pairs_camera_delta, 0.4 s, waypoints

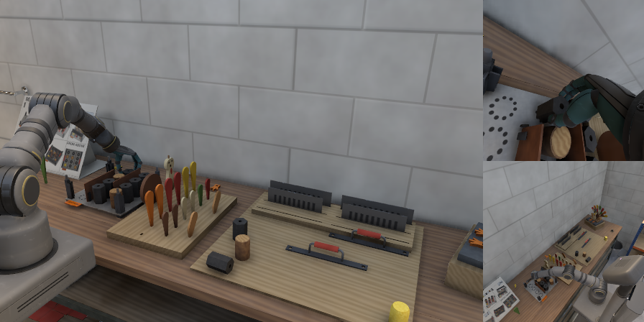R -418 37 1458, 0 93 37, 83 -20 52, 39, tips 12 13 105, 18 65 105, 3 65 106. Base. Camera 657, 1 -93 -38

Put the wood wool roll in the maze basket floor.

position x=+0 y=-15 z=-6 rotation rx=-0.6 ry=+0.4 rz=+0.1 grip=+2 thumb thumb_x=+0 thumb_y=-2 thumb_z=+0 index index_x=+0 index_y=+3 index_z=+0 middle middle_x=+0 middle_y=+3 middle_z=+0 | base forward=+0 left=+0 turn_left=+0.0
